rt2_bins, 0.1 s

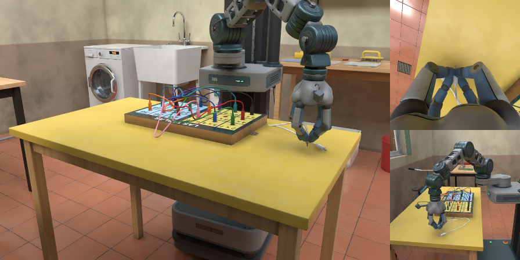R 523 426 44, 0 0 -100, -48 -88 0, 11, tips 0 -11 154, 10 0 152, 0 19 157, -17 0 156. Base. Camera 1447 556 349, -84 -44 -31, -46 89 -1

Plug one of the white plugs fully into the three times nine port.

0 128 128 128 128 128 128 255 128 128 128 128 128 128 128 128 128 128 128 128 128 128 128
